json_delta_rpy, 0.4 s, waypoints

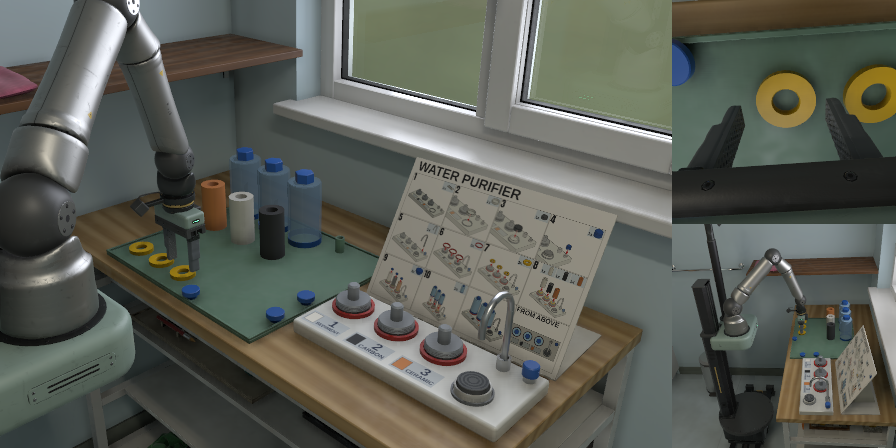R 432 230 45, 0 0 -100, -2 100 0, 67. Base. Camera -341 -938 765, 66 62 -42, 69 -72 2

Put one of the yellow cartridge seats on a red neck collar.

{"arm": {"position": {"x": -0.6, "y": 1.2, "z": -23.2}, "rotation": {"roll": 0.2, "pitch": 0.0, "yaw": 0.1}}, "base": {"forward": 0.0, "left": -0.1, "turn_left": 0.0}}
